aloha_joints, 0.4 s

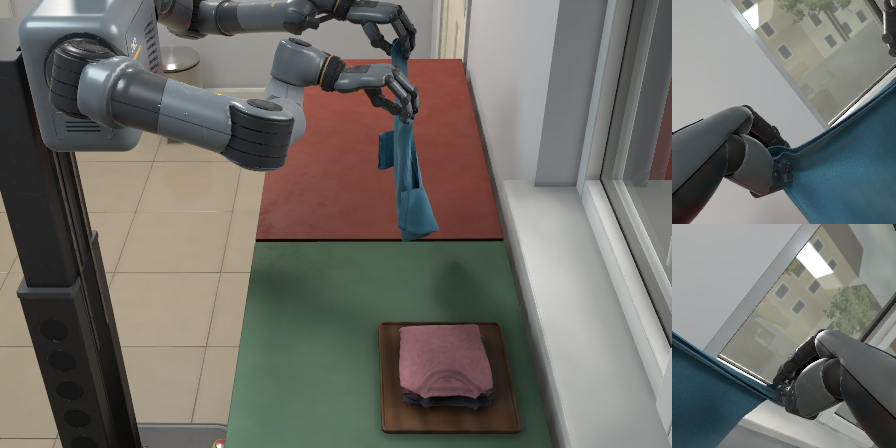R joints 76 40 -89 116 5 -101 110, 590 -5 456, 60 -15 -79, 77 -18 61, 0, tips 16 46 120, 24 58 125, 6 59 124, -13 53 121. L joints 5 57 -11 130 26 -46 36, 592 239 460, 51 -14 -85, -82 23 -53, 0, tips 17 -43 121, 24 -56 124, 6 -55 123, -13 -51 121. Torso joints 918. Base. Camera 507 -1435 1224, -3 81 -58, 100 2 -1
[0.092, 0.990, -0.193, 2.262, 0.452, -0.800, 0.627, 0.00, 0.017, -0.043, 0.121, 0.024, -0.056, 0.124, 0.006, -0.055, 0.123, -0.013, -0.051, 0.121, 1.332, 0.694, -1.558, 2.024, 0.089, -1.771, 1.916, 0.00, 0.016, 0.046, 0.120, 0.024, 0.058, 0.125, 0.006, 0.059, 0.124, -0.013, 0.053, 0.121, 0.918, 0.000, 0.000, 0.000]

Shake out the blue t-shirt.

[0.094, 0.994, -0.190, 2.264, 0.458, -0.803, 0.628, 0.00, 0.020, -0.061, 0.112, 0.023, -0.042, 0.118, 0.006, -0.050, 0.121, -0.013, -0.051, 0.121, 1.641, 0.722, -1.821, 2.075, 0.315, -1.702, 2.154, 0.00, 0.020, 0.063, 0.112, 0.023, 0.043, 0.119, 0.006, 0.053, 0.121, -0.013, 0.053, 0.121, 0.916, 0.000, 0.000, 0.000]
